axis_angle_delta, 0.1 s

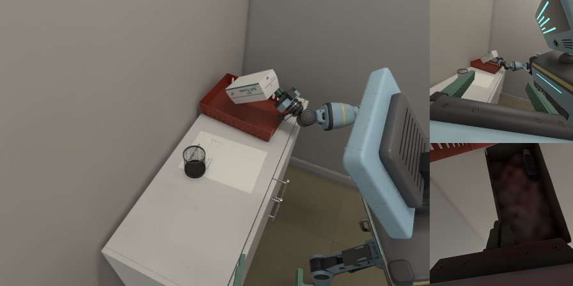R 361 -658 180, 72 -58 39, 63 77 -2, 4. L 461 153 329, -20 -98 -6, -98 20 -5, 110. Camera 581 369 978, 1 -65 -76, -100 -3 1

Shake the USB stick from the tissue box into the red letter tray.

right position: -1.3 0.6 0.7; rotation: -0.63 -0.78 0.00 4.6; gripper: 0.0
left position: 0.0 0.0 0.0
